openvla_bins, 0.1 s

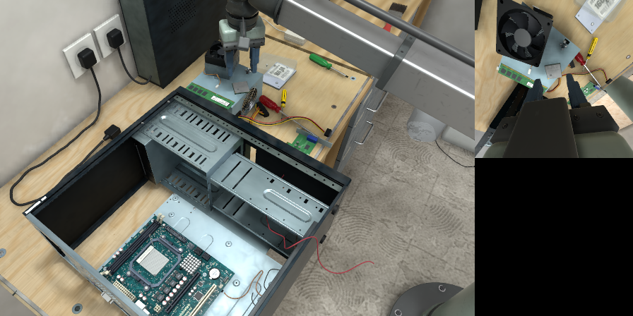R 10 -220 933, 0 61 80, 98 -17 13, 49. Camera 759, 1 -61 -79

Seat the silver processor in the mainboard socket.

128 134 135 128 128 128 133
